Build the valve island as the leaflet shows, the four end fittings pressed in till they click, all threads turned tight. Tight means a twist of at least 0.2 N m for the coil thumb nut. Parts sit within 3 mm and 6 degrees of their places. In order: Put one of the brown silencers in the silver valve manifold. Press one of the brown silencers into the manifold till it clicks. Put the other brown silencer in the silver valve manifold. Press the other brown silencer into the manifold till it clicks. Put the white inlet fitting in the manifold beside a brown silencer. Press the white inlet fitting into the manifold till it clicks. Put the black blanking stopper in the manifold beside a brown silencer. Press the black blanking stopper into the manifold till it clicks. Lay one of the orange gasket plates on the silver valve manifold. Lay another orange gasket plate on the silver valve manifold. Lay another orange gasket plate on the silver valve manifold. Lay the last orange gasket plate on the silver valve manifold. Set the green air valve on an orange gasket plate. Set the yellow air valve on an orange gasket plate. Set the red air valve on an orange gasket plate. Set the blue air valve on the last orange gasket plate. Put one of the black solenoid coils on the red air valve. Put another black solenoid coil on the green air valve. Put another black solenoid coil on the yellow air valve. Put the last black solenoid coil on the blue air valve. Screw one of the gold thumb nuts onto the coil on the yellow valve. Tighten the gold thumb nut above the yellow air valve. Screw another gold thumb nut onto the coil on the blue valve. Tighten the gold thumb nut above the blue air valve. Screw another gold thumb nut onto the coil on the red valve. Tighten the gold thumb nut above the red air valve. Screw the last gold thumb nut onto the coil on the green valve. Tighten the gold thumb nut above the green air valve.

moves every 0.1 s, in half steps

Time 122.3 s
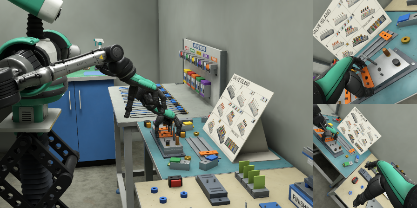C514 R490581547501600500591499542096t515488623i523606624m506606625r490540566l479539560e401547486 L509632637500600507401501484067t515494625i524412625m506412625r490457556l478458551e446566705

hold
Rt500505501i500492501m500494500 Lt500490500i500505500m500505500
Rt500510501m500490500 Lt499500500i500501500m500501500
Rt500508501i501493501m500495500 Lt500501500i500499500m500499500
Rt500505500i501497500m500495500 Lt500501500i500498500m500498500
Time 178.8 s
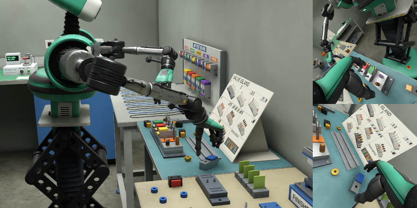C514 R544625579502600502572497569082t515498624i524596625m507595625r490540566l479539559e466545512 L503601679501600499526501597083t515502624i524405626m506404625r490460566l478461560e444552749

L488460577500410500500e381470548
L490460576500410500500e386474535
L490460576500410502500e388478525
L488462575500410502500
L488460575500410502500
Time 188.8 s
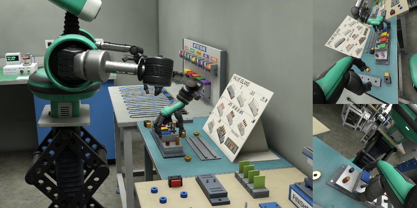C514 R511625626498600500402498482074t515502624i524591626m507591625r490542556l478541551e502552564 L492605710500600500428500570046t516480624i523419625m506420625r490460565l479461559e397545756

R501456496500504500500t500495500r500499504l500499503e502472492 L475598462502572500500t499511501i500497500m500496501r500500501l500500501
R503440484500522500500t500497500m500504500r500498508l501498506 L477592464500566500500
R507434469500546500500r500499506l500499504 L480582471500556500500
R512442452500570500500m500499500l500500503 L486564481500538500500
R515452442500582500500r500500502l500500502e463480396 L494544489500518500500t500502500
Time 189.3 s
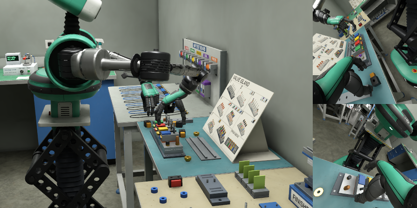C514 R513612620499600500400499510083t515498624i524595626m507596625r490540564l478540557e499546552 L487624703500600500466500594056t515488624i523417625m506417625r490460566l479461560e409550757

R515460438500588500500r500500502e450482389 L499522496500506500500
R513460439500590500500e438480390
R513462439502590500500l500500501e428490395
R515458440502590500500e421486403 L500496500500500498500
R513464439500590500500 L498502500
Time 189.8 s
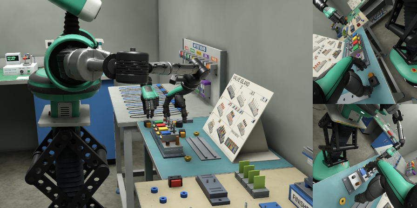C514 R516603605499600501436499577082t515498624i524595626m507595625r490540566l478540559e483542525 L487627703500600500468500595057t515489625i523417625m506417625r490460566l479461560e410551757

R515458440500590500500l501500501
R513462439500588500500
R515462440500588502500
R515460442500590502500
R515460442500590500500
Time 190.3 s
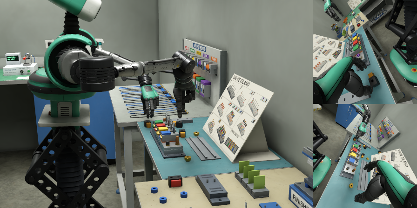C514 R521591589500600501516499599082t515498624i524595626m507595625r490540566l479540559e460543509 L487627703500600500468500595057t515489625i523417625m506417625r490460566l479461560e410550757

R513460439500590500500l500499500
R513462441500588502500
R514464444500586502500
R513466450500578502500
R511472459500562500500e475510495
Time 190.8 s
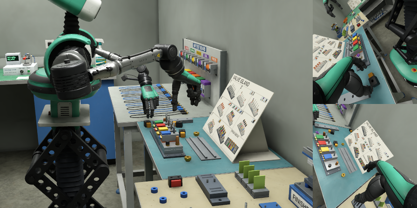C514 R524582575500600501578499563082t515498624i524595626m507595625r490540566l479539559e444546503 L487627703500600500468500595057t515489625i523417625m506417625r490460566l479461560e410550757

R508480473500544500500e486508497
R503492486498522500500e496506499
R501494496498508500500e502500502
R500500500e502500502
Re502500502
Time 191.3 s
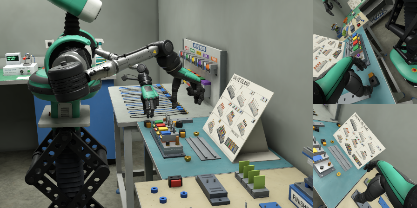C514 R525581572501600500586499551082t515498624i524595626m507595625r490540566l479539559e442547503 L487627703500600500468500595057t515489625i523417625m506417625r490460566l479461560e410551757

hold
hold
hold
L500518500
L498534498e516502499
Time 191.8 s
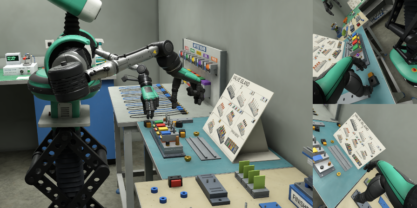C514 R525581572501600500586500551082t515498624i524595626m507595625r490540566l479539559e442547503 L487628703500600500468500595057t515489625i523417625m506417625r490460566l479461560e410551757

L498546498
L500542500
L498538502
L498526500
L500514500
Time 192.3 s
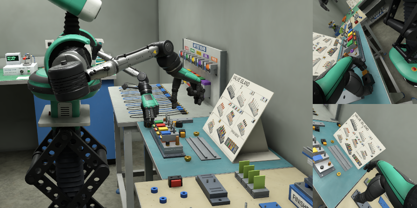C514 R525581572501600500586500551082t515498624i524595626m507595625r490540566l479539559e442547503 L487638703500600500468500595057t515489625i523417625m506417625r490460566l479461560e413552757

hold
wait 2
Lt500495500i500505500m500505500
hold
Lt500495500i500505500m500505500
Lt500496500i500505500m500505500
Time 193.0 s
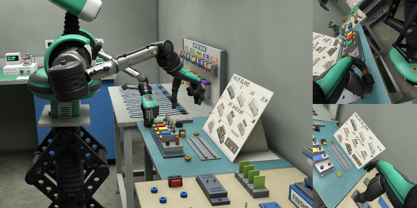C514 R525581572501600500586500551082t515498624i524595626m507595625r490540566l479539559e442547503 L487638703500600500468500595048t515485625i523422625m506422625r490460566l479461560e414553757

Lt500496500i500505500m500505500
Lt500501500i500501500m500502500
Lt501490499i500503500m500504499r500500499l500500499
Lt502478496i499508499m500508498r500500497l500500497
Lt503470492i499513497m499512496l501500497
Lt502472493m499513496r500500497
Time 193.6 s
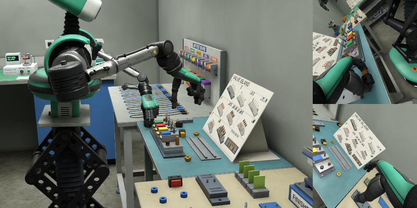C514 R525581572501600500586500551082t515498624i524595626m507595625r490540566l479539559e442547503 L487638703500600500468500595043t515482624i523424625m506424625r490460563l479461557e414553757

L500488500t502471492i499516496m499516495r500500497l501499498
L500468500l501500498
L500444498i499516497r500500497l500500498
L501430496498498500500m500515496r500500497l500500498
L504422489498492500500
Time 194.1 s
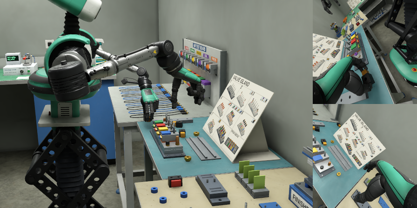C514 R525581572501600500586500551082t515498624i524595626m507595625r490540566l479539559e442547503 L487629702500600500468501595042t515482624i524425625m506425625r490460560l479461554e410550757

L513422478500482502500r500499498l500499498
L523428458500466502500
L534440436500448500500
L541454421500438500500r499499498l500499499
L544466417500434500500
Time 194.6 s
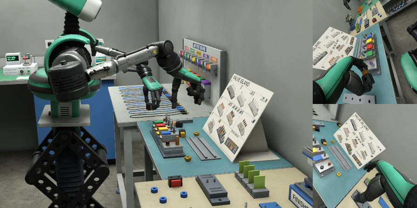C514 R525581572501600500586500551082t515498624i524595626m507595625r490540566l479539559e442547503 L493613691500600500439500579042t515482624i524425625m507425625r490459557l479459552e412549758

L545476415500434500500
L545478414500432498500t501471492r500498499l500499499e601506485
L548476410500428498500
L549474406500424498500
L549476406498424498500
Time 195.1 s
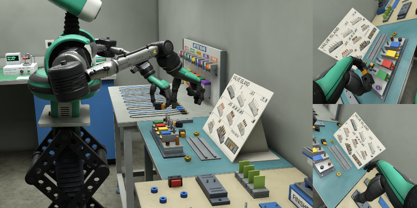C514 R525581572501600500586500551082t515498624i524595626m507595625r490540566l479539559e442547503 L504607669499600500405499532042t514482624i524425625m507425625r490457556l478458551e439551751

L548478410498428498500
L542484419500436500500
L529498441500454500500
L516512465500472500500e548508449
L505512487500486500500e519504478
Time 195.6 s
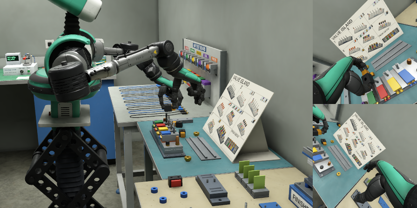C514 R525581572501600500586500551082t515498624i524595626m507595625r490540566l479539559e442547503 L513605652500600500401500485042t514482624i524425625m507425625r490457556l478458551e465555732

L500504498t503471492m499515495e508498491
hold
hold
hold
hold
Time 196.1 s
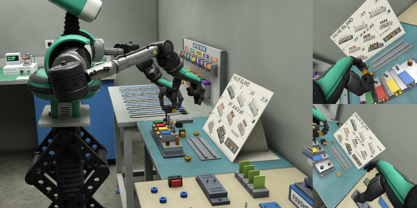C514 R525581572501600500586500551082t515498624i524595626m507595625r490540566l479539559e442547503 L513606651500600500401500483042t514482624i524425625m506425625r490457556l478458551e466555731

hold
hold
L502506502502500500500
L503514503504500501500
L504518501504500501500
L500518500
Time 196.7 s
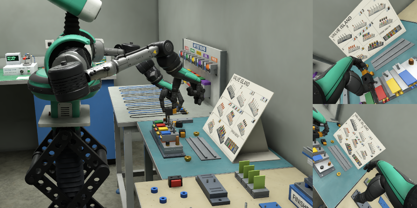C514 R525581572501600500586500551082t515498624i524595626m507595625r490540566l479539559e442547503 L514608652500600502401500483042t515482624i524425625m506425625r490457556l478458551e467556730

L500516500
L500516502
L503518505495500505500
L505522507490500508500
L505522507
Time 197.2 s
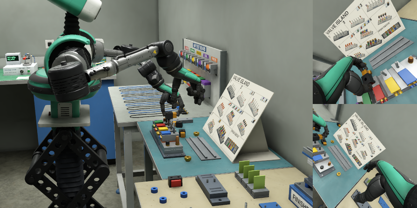C514 R525581572501600500586500551082t515498624i524595626m507595625r490540566l479539559e442547503 L514613652497600499401496483042t515482624i524425625m506425625r490457556l478458551e465558731

L501524504t504470492
L498526500505500497500
L497524495509500494500
L497520495508500493500
L497516497
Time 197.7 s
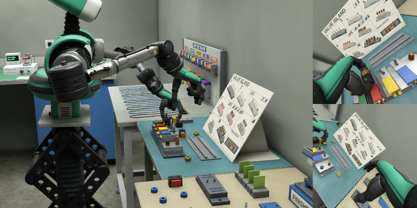C514 R525581572501600500586500551082t515498624i524595626m507595625r490540566l479539559e442547503 L514619652499600502401499483042t516482625i524425625m506426625r490457556l478458551e466561729

L498514500
L498512500
L500508500
Lt501470492
hold
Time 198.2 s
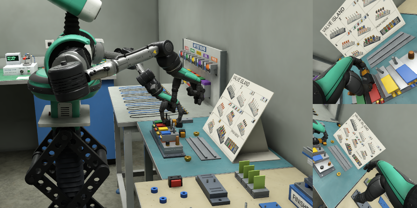C514 R525581572501600500586500551082t515498624i524595626m507595625r490540566l479539559e442547503 L514621652499600502401500483042t516482624i524425625m506425625r490457556l478458551e466562729

hold
L500502500t501484497i499508499m500507498
Lt501500500i500500501m500501500
Lt500501500i500499500m500499500
Lt500501500i500499500m500499500
Lt500501500i500498499m500498500
Lt500502500i500497500m500497500
Lt500507500i500493500m500493500r500502504l500502503
Lt500508500i500495500r500501504l500501503
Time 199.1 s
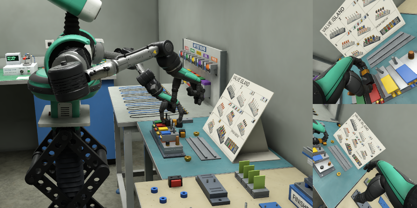C514 R525581572501600500586500551082t515498624i524595626m507595625r490540566l479539559e442547503 L514621652499600502401499483049t516485624i524421625m506422625r490457556l478458551e466562729

Lm500497500r500502507l501502506
Ll501501504
Lt499502500r500500504l500500503
Lt499501500r500500502l500500502
L500498500t499500500r500500502
Lt499499500
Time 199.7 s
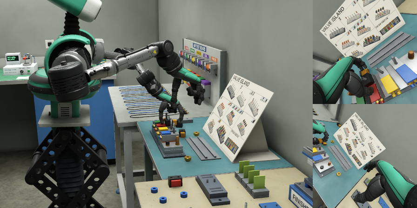C514 R525581572501600500586500551082t515498624i524595626m507595625r490540566l479539559e442547503 L514621652499600502401499483060t515492624i524417625m506417625r490459564l478460558e466562729

L500488500t500498500r500500502l500500501e505484497
L500468500t500498500r500501501e504478501
L502450509500504500500t500498500
L504442528500508500500l501501501
L509454555500514500500
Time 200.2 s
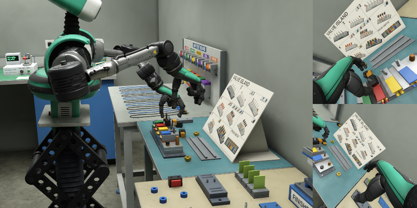C514 R525581572501600500586500551082t515498624i524595626m507595625r490540566l479539559e442547503 L514613654499600502401500486058t515490624i524417625m506417625r490460566l478460559e464558732

L516476585500520500500t500499500
L520494607500524500500
L521500613498528500500e405478570
L519502612498528500500
L521502611498528500500
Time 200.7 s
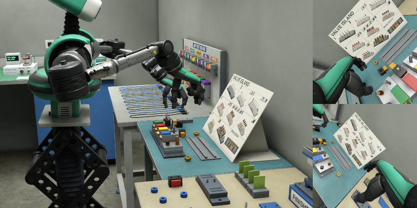C514 R525581572501600500586500551082t515498624i524595626m507595625r490540566l479539559e442547503 L519610678500600501400500507057t515489624i524417625m506417625r490460566l479461560e444552749

L521512605498526500500
L518526596498524500500
L514546577500518500500
L509562553500512500500
L504566528500508500500
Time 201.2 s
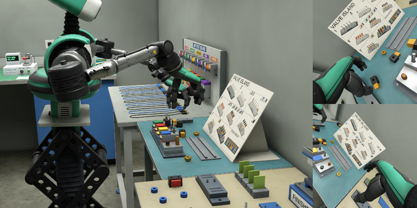C514 R525581572501600500586500551082t515498624i524595626m507595625r490540566l479539559e442547503 L523617698500600500403500524057t515489624i524417625m506417625r490460566l479461560e432553754

L502556511
L500536502
L500518500
hold
hold
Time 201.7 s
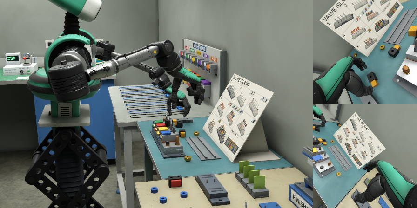C514 R525581572501600500586500551082t515498624i524595626m507595625r490540566l479539559e442547503 L524627701500600500403500526057t515489624i524417625m506417625r490460566l479461560e432555753

hold
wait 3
L498516500e507500497
L498532500e509504496
L498544500500500502500
L500544502
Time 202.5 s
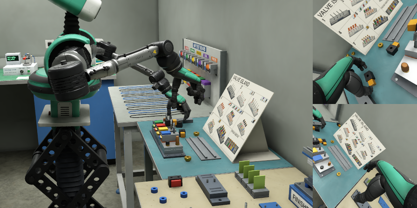C514 R525581572501600500586500551082t515498624i524595626m507595625r490540566l479539559e442546503 L523632701500600500403500526057t515489624i524417625m506417625r490460566l479461560e433556753

L500538502
L500526500
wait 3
L500500502
hold
Lt500495500i500505500m500505500
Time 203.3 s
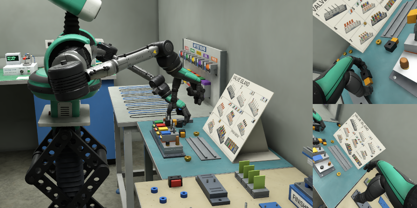C514 R525581572501600500586500551082t515498624i524595626m507595625r490540566l479539559e442546503 L523638701499600499403499526057t515489624i524417625m506417625r490460566l479461560e435558752

hold
Li500505500m500505500
Lt500496500i500505500m500505500
Lt500496500i500505500m500505500
Lt500501500i500505500m500502500
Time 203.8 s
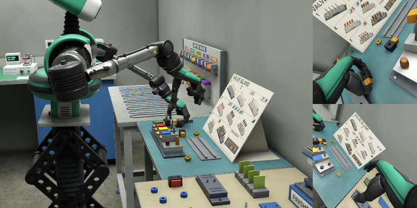C514 R525581572501600500586500551082t515498624i524595626m507595625r490540566l479539559e442546503 L523638701499600499403499526046t515485625i524424625m506424625r490460566l479461560e435558752

Lt501494499i500502500m500502499
Lt501482497i499506499m500507498r500499498l500500498
Lt502471494i499511498m500511497r500500497
Lt502471493i499513497m499513496r500500497l501500497
L500486500t503471493i499515497m499515496r500500497
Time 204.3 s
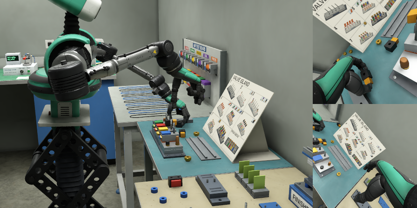C514 R525581572501600500586500551082t515498624i524595626m507595625r490540566l479539559e442546503 L523638701499600499403499526043t515482624i524425625m507425625r490460564l479461558e435558752

L500464500i498516497r500500497l501499497
L499446494500512500500t503471492r500500497
L494438480500534500500r500500497l500500498
L490444471500556500500i499515497r500500497l500500498
L489458467500570500500
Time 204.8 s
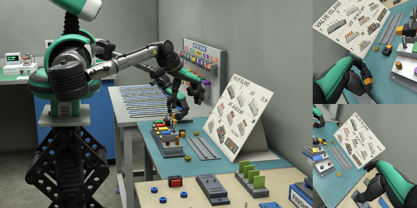C514 R525581572501600500586500551082t515498624i524595626m507595625r490540566l479539559e442546503 L522626698499600500411500545042t515482624i523425626m506425625r490460559l479460554e433554753

L487470465500578500500
L488474463500580500500t502471492r500499498l500499498
L488474463500580500500e535500487
L488476463500580502500e543502483
L488474463500580502500r499498499l500499499e548506478
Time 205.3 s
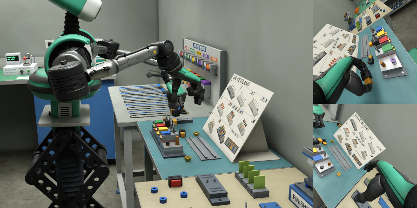C514 R525581572501600500586500551082t515498624i524595626m507595625r490540566l479539559e442547503 L519620689500600501458499591042t515482624i524425626m506425625r491459557l479459551e440554751

L488474461498578502500e553506472
L488474463498578500500e556502469
L488474463500578500500
L488474463500578500500
L486476462500578500500
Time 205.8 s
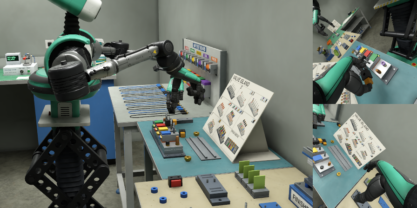C514 R525581572501600500586500551082t515498624i524595626m507595625r490540566l479539559e442547503 L516613680500600500525500597042t515482624i524425626m506425625r490458556l478458551e454555743

L486474462500578500500
L487474465502578500500e558488447
L488474463502578500500e557484443
L488474463500578500500e553484442
L485476464500576502500e547488443
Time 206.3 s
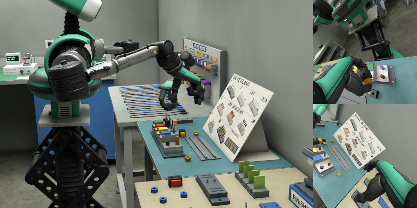C514 R525581572501600500586500551082t515498624i524595626m507595625r490540566l479539559e442546503 L512607671500600500581500559042t515482624i524425626m506425625r490458556l478458551e467552729

L487478466500572500500e543488444
L490488471502560500500
L494502480502542500500
L496510489500524500500
L497508495500510500500
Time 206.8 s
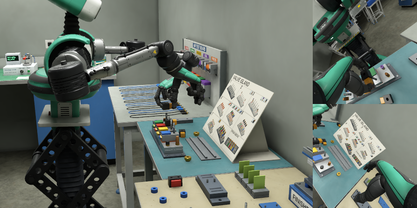C514 R525581572501600500586500551082t515498624i524595626m507595625r490540566l479539559e442547503 L510605664500600500598500518042t515482624i524425626m506425625r490458556l478458551e474551719

L498502500
hold
hold
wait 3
L505504505496500501500
L508508510494502501500
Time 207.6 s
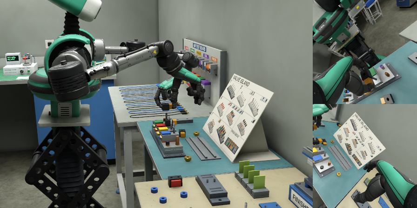C514 R525581572501600500586500551082t515498624i524595626m507595625r490540566l479539559e442547503 L510606665500600499599500517042t515482624i524425626m506425625r490458556l478458551e474552719

L506514509
L503516505498500500500
L500518500
L500516500
L502518502495500503500
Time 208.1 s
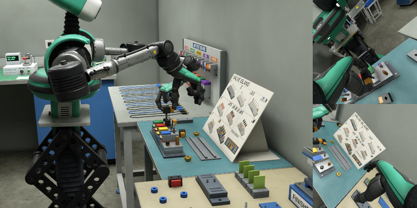C514 R525581572501600500586500551082t515498624i524595626m507595625r490540566l479539559e442547503 L511610666499600497599501516042t515482624i524425626m506425625r490458556l478458551e474554719

L505520507491500506500
L503524507491500506500
L501524504
L500526500505500497500
L497524495512500492500e503496497
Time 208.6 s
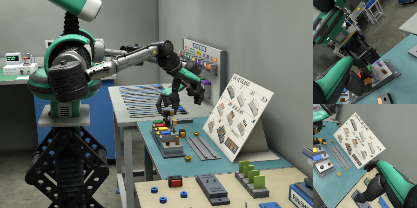C514 R525581572501600500586499551082t515498624i524595626m507595625r490540566l479539559e442546503 L511615666496600493599505516042t514482624i524425626m506425625r490458556l478458551e474557719

L497524497
L498516498
L500514500500500498500
L500512500
L500508500
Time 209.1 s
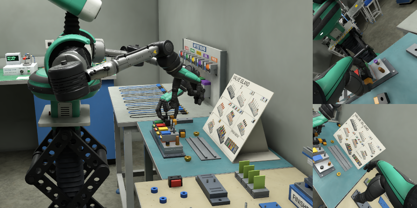C514 R525581572501600500586500551082t515498624i524595626m507595625r490540566l479539559e442547503 L511620666500600497599501516042t514482624i524425626m506425625r490458556l478458551e474558718

hold
hold
hold
Lt501485498i499508499m500508498
Lt500501500i500501500m500501500
Li500499500m500499500
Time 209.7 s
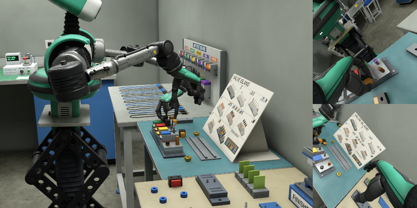C514 R525581572501600500586500551082t515498624i524595626m507595625r490540566l479539559e442547503 L511620665500600497599501516045t514484624i524424626m506424626r490458556l478458551e474558718

Lt500501500i500498500m500498500
Lt500501500i500498500m500498500
Lt500502500i500497500m500497500
Lt501506500i500494500m500493500r500500503l500501503
Lt501505500m500495500r500501504
Lr500503504l501502506
